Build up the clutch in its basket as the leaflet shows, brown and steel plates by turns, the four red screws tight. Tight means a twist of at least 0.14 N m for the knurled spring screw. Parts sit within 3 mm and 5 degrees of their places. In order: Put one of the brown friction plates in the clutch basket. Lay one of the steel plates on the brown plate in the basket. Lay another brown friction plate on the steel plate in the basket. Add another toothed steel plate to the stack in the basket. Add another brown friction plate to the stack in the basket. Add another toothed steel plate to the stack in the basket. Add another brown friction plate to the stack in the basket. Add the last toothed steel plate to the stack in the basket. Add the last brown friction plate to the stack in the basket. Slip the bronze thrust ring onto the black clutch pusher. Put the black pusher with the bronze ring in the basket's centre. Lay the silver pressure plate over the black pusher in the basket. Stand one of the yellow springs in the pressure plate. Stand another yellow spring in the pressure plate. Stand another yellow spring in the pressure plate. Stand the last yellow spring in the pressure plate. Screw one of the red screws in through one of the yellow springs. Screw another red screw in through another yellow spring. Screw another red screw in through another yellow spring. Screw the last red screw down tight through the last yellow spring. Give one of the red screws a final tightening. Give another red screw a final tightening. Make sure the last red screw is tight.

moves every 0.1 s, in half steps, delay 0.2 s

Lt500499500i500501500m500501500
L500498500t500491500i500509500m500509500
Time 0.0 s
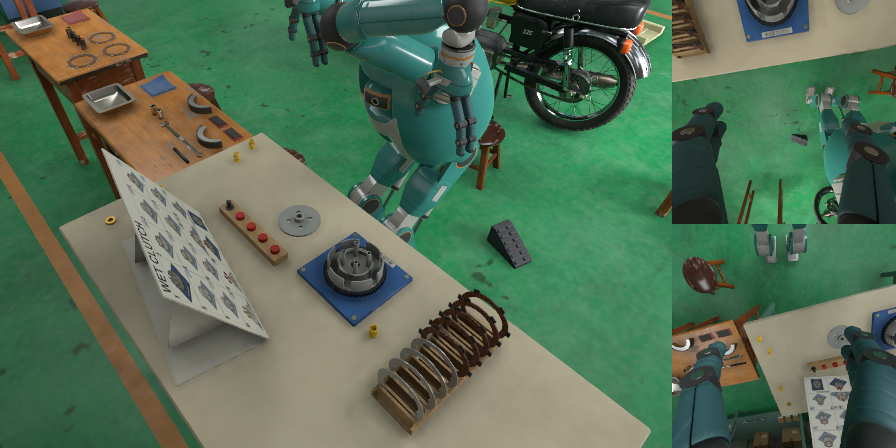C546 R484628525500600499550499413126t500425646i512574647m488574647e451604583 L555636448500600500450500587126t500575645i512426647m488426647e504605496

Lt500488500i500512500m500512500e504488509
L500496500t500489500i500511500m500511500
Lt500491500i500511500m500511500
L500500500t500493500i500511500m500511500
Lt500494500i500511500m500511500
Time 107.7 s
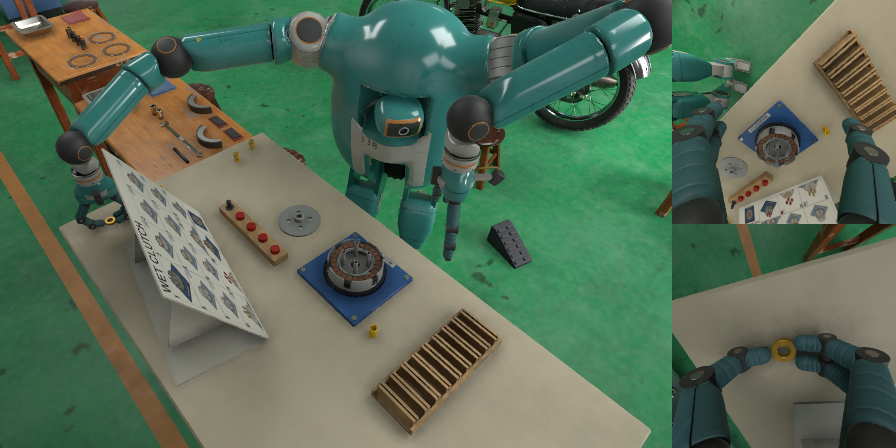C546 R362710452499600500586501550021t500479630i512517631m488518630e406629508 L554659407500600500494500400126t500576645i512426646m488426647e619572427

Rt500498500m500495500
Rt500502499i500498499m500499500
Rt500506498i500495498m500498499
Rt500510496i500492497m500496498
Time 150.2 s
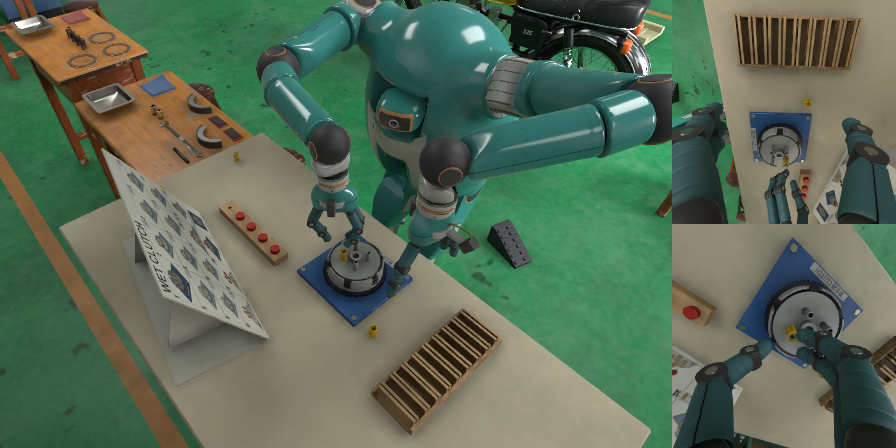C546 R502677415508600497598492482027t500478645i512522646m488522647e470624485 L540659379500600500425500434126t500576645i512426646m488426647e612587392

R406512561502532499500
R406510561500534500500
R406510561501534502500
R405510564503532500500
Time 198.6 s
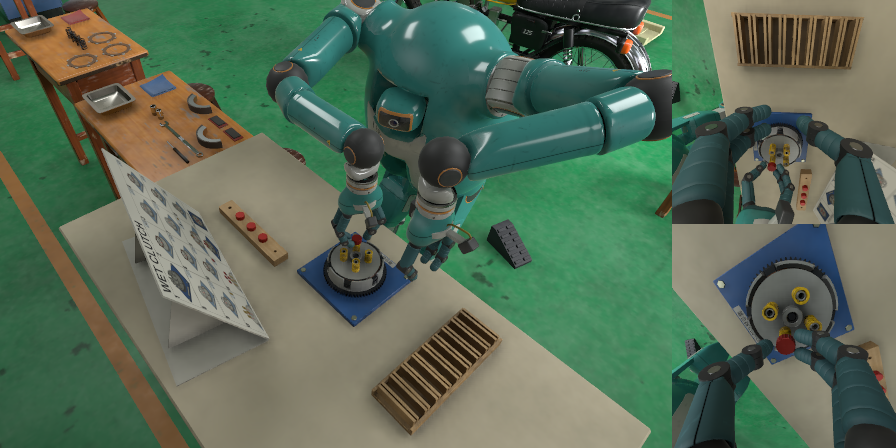C546 R514683419500600500408500462023t500479646i512519647m488519647e475631482 L540659379500600500424500434028t500523645i512478646m488478646e611586392

R498500501500382500500
R500500500502380499500e497490500
R500500500502380499500
R497500500500380500500
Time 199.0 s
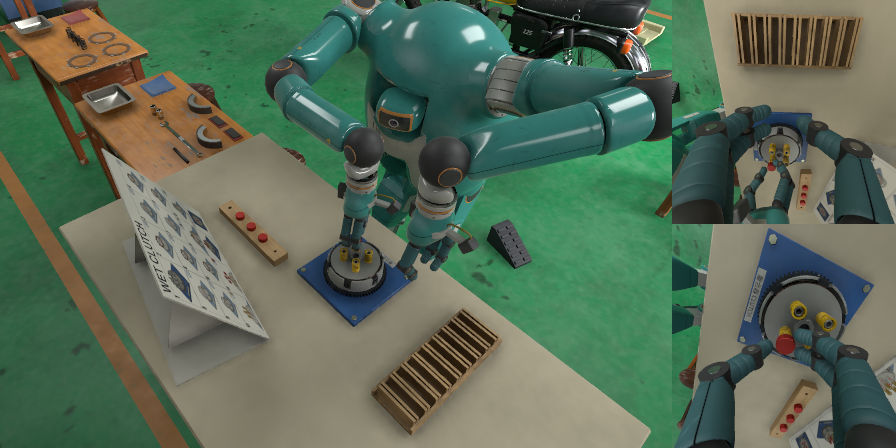C546 R514683419500600500471500404023t500479646i512519647m488519647e475630482 L540659379500600500424500434028t500523645i512478646m488478646e612586392

R498500501500380500500
R498500501502380499500
R500500500502380499500e500490500
R499500498500382500500
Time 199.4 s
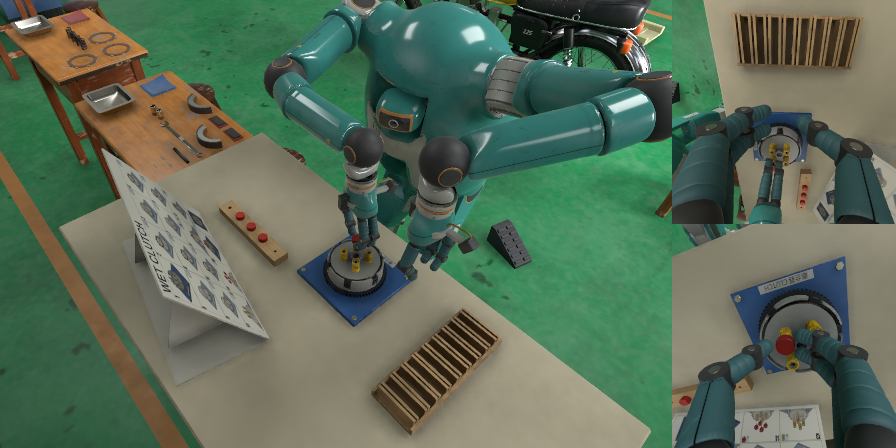C546 R514683419500600500556500417023t500479646i512519647m488519647e474629482 L540659379500600500424500434028t500523645i512478646m488478646e612587392

R499500498500380500500
R499500498502380499500
R500500497502380499500
R502500499500380500500e500492500
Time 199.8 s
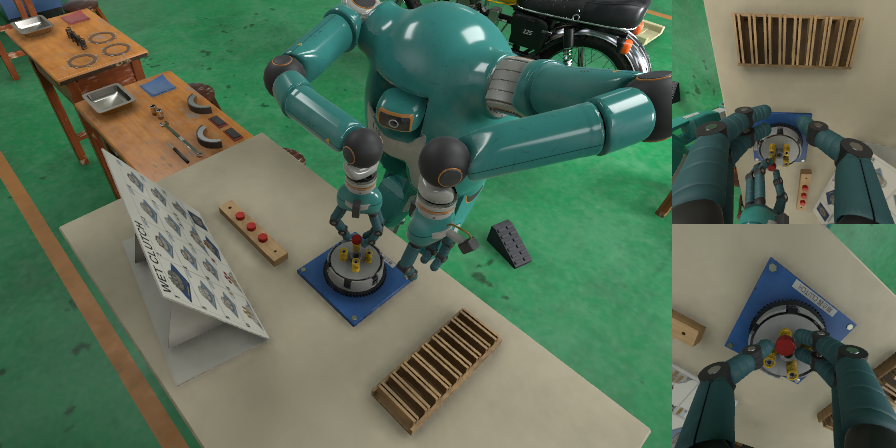C546 R514683419500600500600500491023t500479646i512519647m488519647e474628482 L540659379500600500424500434028t500523645i512478646m488478646e612587392

R502500499499380498500
R500498500499380498500
R500500500500380500500
R500502500500380500500
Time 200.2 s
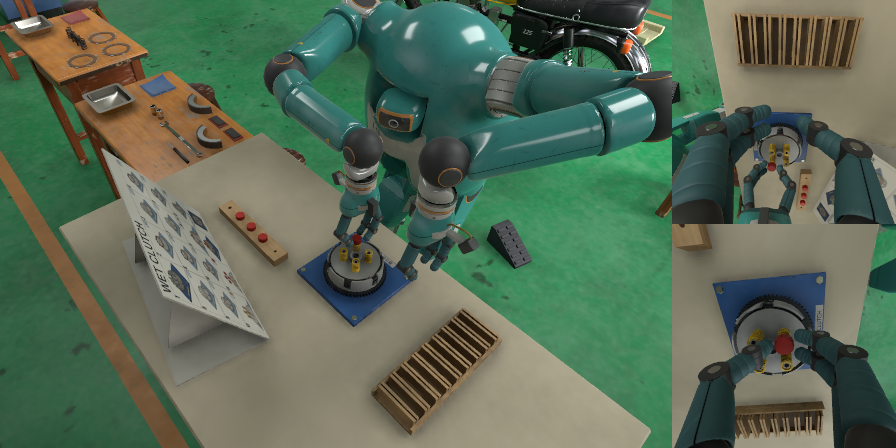C546 R514683419500600500570500571023t500479646i512519647m488519647e474627482 L540659379500600500424500434028t500523645i512478646m488478646e612587392

R502502499500388500500e503494498
R500502500500430500500
R500500500500474500500
hold
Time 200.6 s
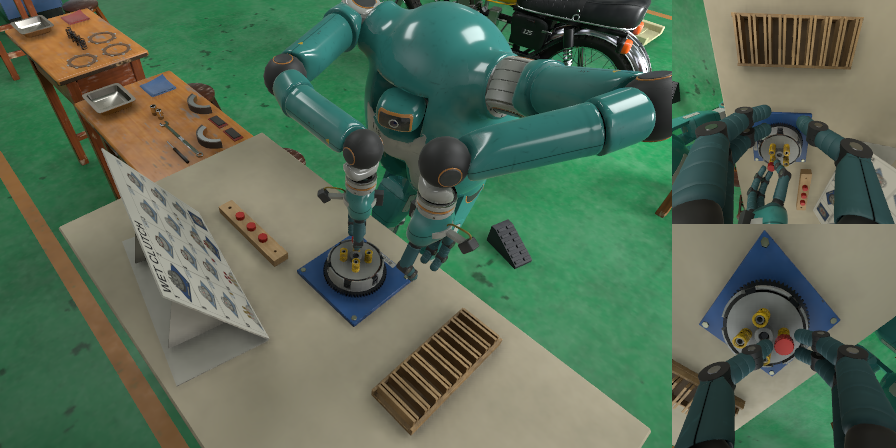C546 R514683418500600500496500600023t500479646i512519647m488519647e474627482 L540659379500600500424500434028t500523645i512478646m488478646e612587392

hold
Rt500505500i500495500m500496500
Rt500506500i500494500m500495500
Rt500506500m500495500
Rt500501500i500494500m500495500
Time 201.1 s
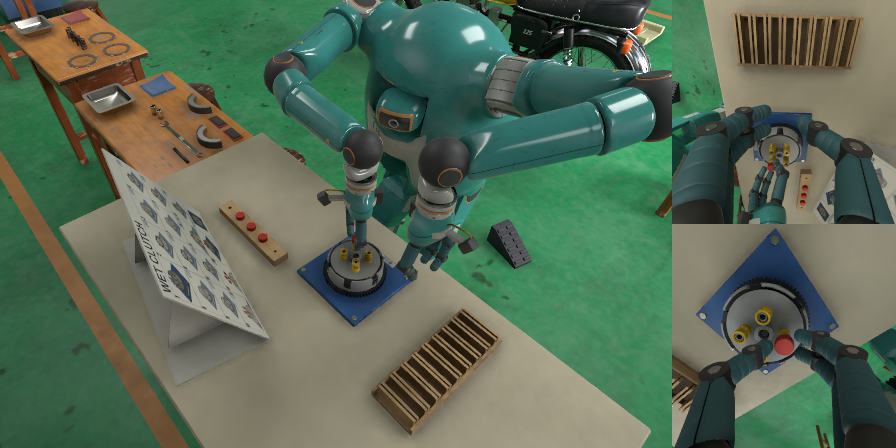C546 R514683419500600500492500600022t500480646i512519647m488519647e474626482 L540659379500600500424500434028t500523645i512478646m488478646e612586392

Rt500500499i500494500m500495500
Ri500499499m500495500
Rt500508498i500496498m500497499
Rt500517494i500491495m500493496
Rt500522491i500485494m500488494
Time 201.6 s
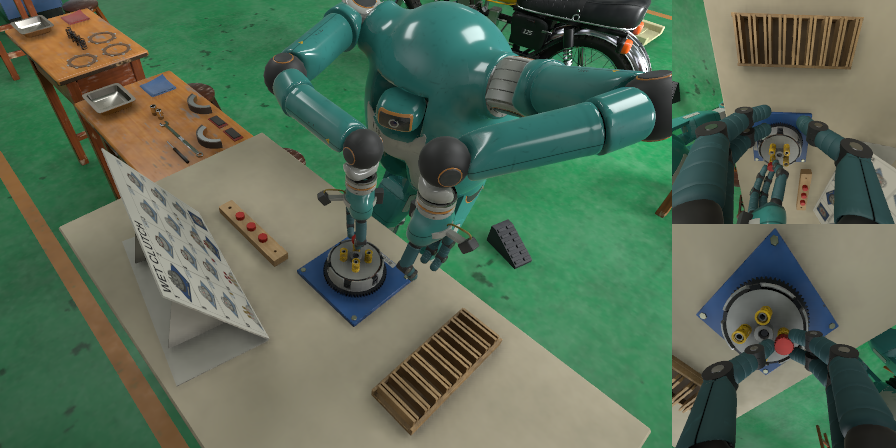C546 R514683419500600500492500600014t500481646i512513647m488512647e474626482 L540659379500600500424500434028t500523645i512478646m488478646e612586392

Rt500517492i500488495m500490495
R498498501500508500500t500516493
R498498501500548500500t500518492i500486495m500488495
R498498501500592500500t500520491i500485494m500486494
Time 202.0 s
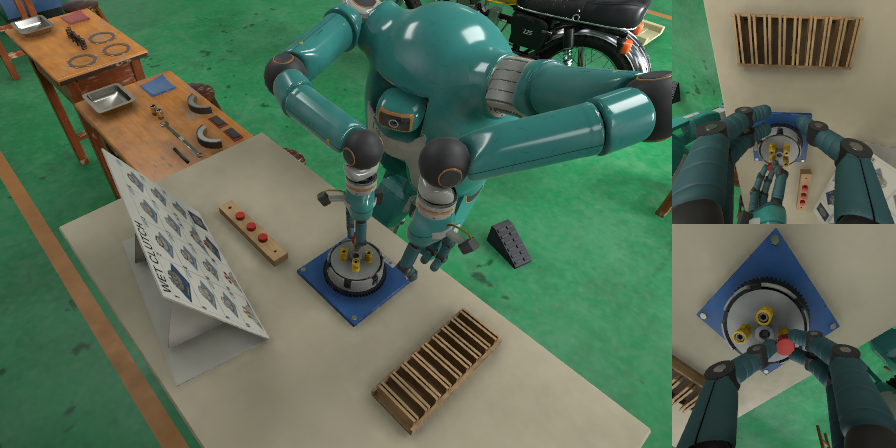C546 R514684418500600500492500600011t500485646i512513647m488512646e474626482 L540659379500600500424500434028t500523645i512478646m488478646e612586392

R498498501501616502500t500522490i500483493m500485494
R500498503501620502500m500485493e500498500
R500498503500620500500
R500498503498620501500
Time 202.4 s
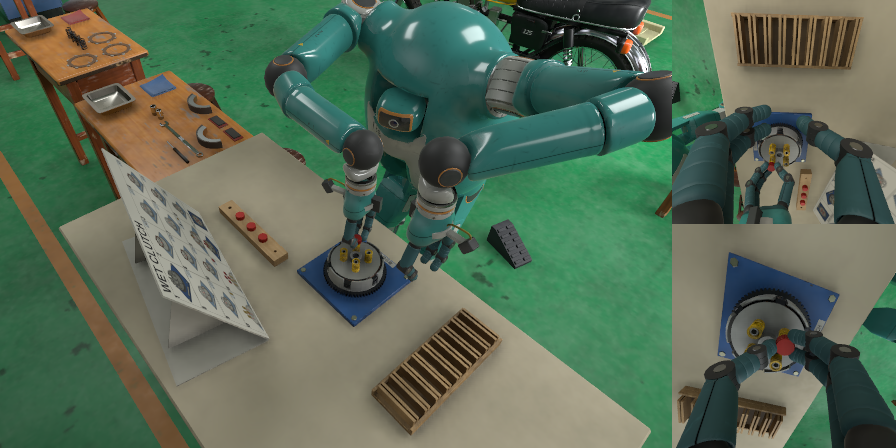C546 R514684418500600500556500583010t500485646i512512647m488512646e475627482 L540659379500600500424500434028t500523645i512478646m488478646e612586392

R500498503500620500500e498500501
R500498503500620500500
R501498502500620500500
R502498503500620500500
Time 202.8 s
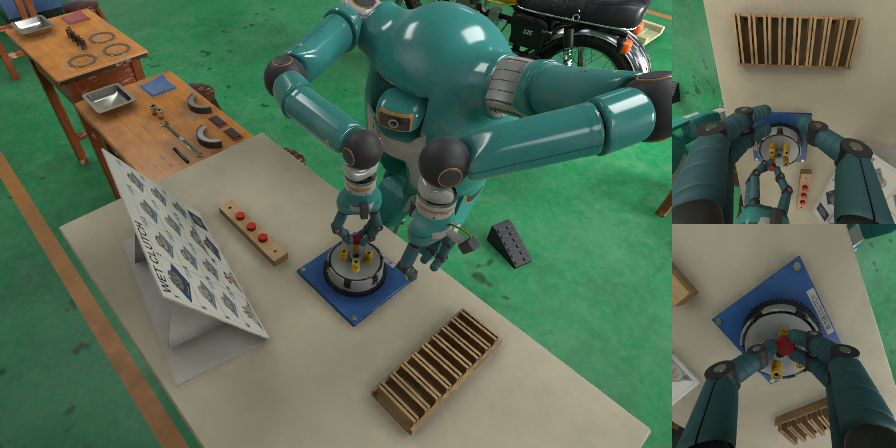C546 R513684419500600500600500510010t500485646i512512647m488512646e474628482 L540659379500600500424500434028t500523645i512478646m488478646e612587392

R502498503498620501500e500500500
R502498503500620500500
R503498500500620500500
R503498500500620500500e502502499
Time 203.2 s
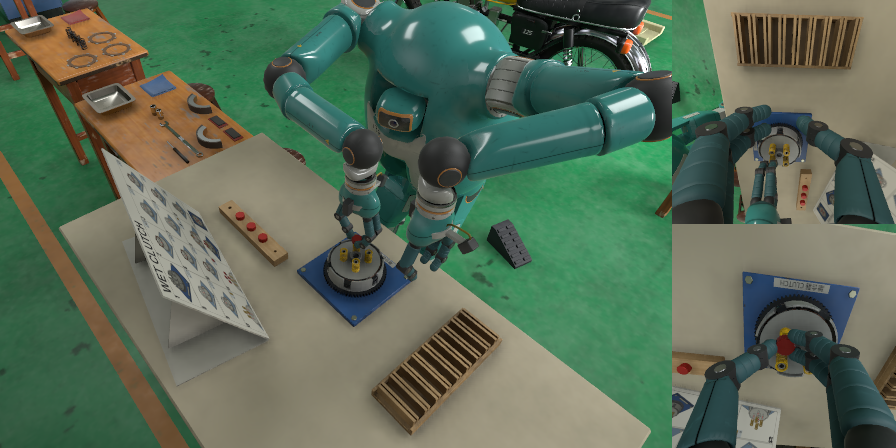C546 R513684419500600500570500429010t500485646i512512647m488512646e474629482 L540659379500600500424500434028t500523645i512478646m488478646e612586392

R503498500500620500500
R503498500500620500500
R503498500500620500500
R502498499500620503500e502500499
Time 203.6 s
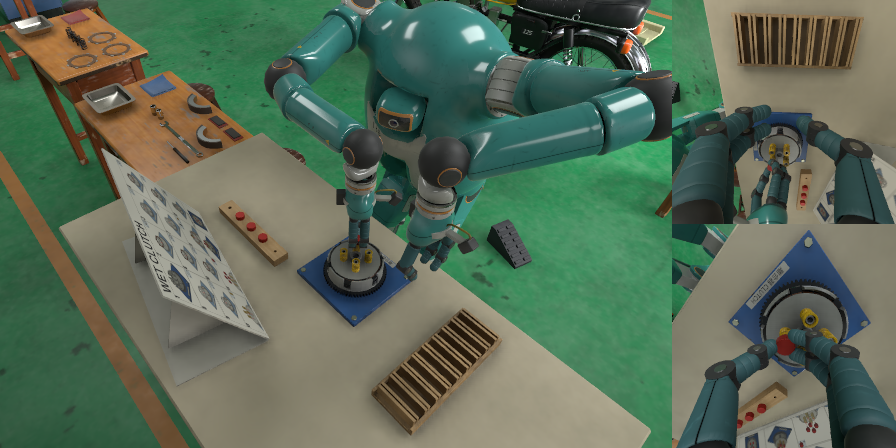C546 R514684419500600500490500401010t500485646i512512647m488512646e474629482 L540659379500600500424500434028t500523645i512478646m488478646e612586392

R502498499501618502500
R502498499500620500500
R502498499498620501500
R502498499498620501500e503504500
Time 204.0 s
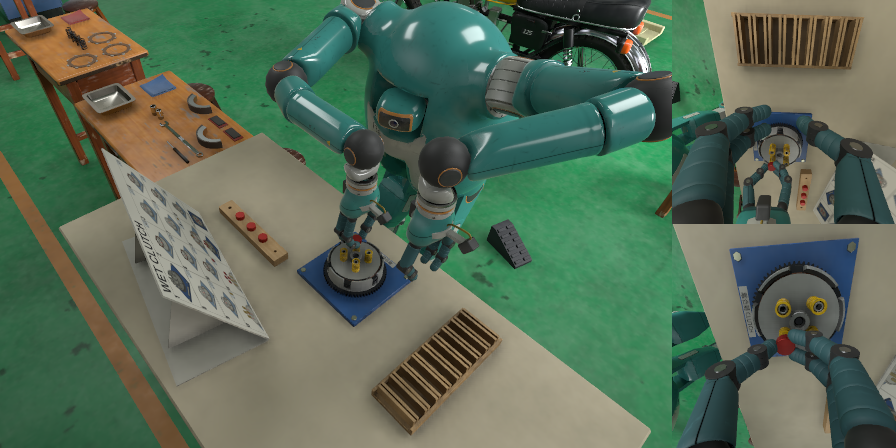C546 R514684419500600500417500444010t500485646i512512647m488512646e475631482 L540659379500600500424500434028t500523645i512478646m488478646e612587392

R500498500500620500500
R500498500500612500500
R500498500500570500500
R500498500500526500500
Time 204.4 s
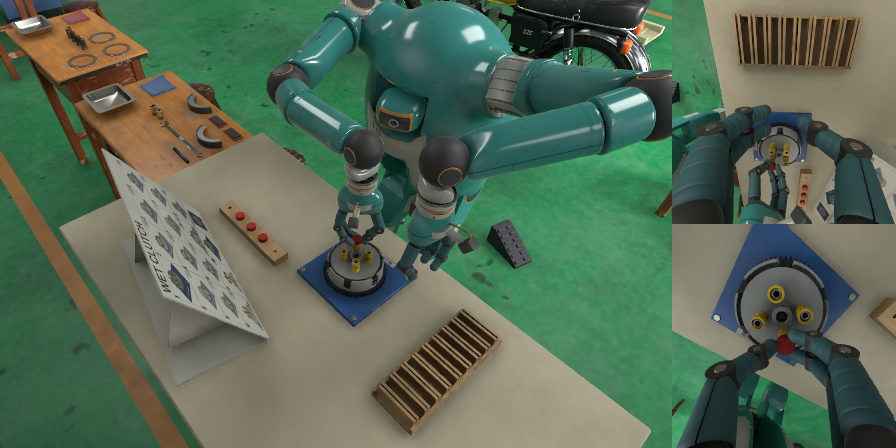C546 R514684419500600500404500529010t500485646i512512647m488512646e475632482 L540659379500600500424500434028t500523645i512478646m488478646e612586392

Rt500519491i500485493m500486494
Rt500515494i500488495m500489496
R500498500500500500500
Rt500515493
Rt500508497i500494498m500494498
Rt500501500i500499500m500499500
Rt500499500i500501500m500501500
Rt500497500i500502500m500503500
Rt500497499i500504499m500504499
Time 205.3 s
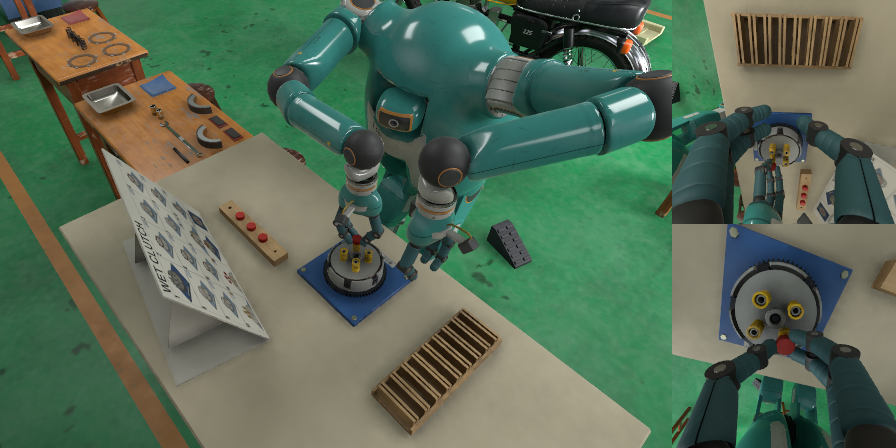C546 R514684418500600500412500548013t500484646i512514647m488513647e476633482 L540659379500600500424500434028t500523645i512478646m488478646e612586392

Rt500496499i500506499m500505499
Rm500504500
Ri500503500
hold
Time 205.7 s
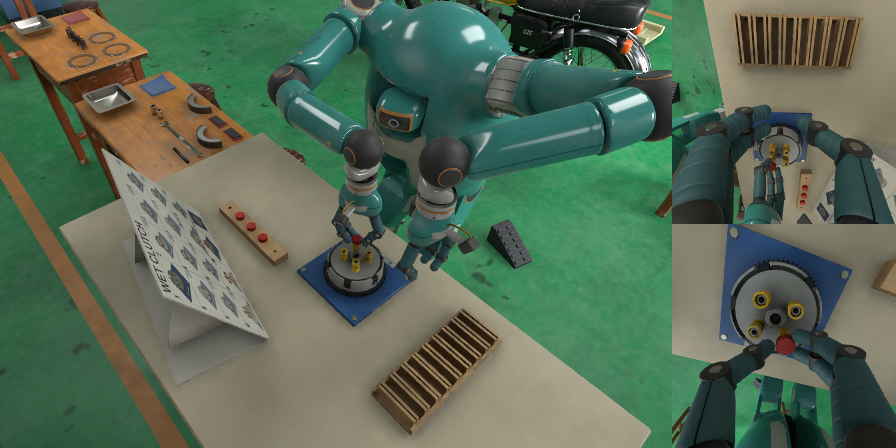C546 R514684418500600500412500548020t500480645i512518646m488518646e476633482 L540659379500600500424500434028t500523645i512478646m488478646e612586392

hold
R500498500500474500500t500501500
R501498502500428500500e497488500
R500500503500394500500
R498500501500382500500
